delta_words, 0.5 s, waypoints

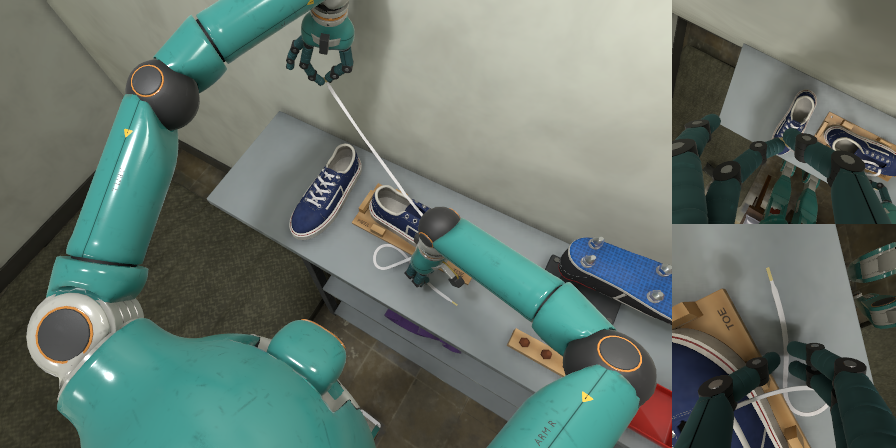R 111 867 281, 0 100 0, -80 0 -60, 7, tips 0 -12 145, 12 11 146, -12 12 147. L -82 578 595, -17 98 11, 97 18 -17, 30, tips 0 8 144, 12 -72 147, -12 -6 145. Base. Camera 1693, -9 90 42, 99 10 0

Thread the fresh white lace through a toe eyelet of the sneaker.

R down 12 tipaway 0 open 1t500500500i500500500m500500500 L right 0 close 1t500500500i500500500m500501500 B500500500
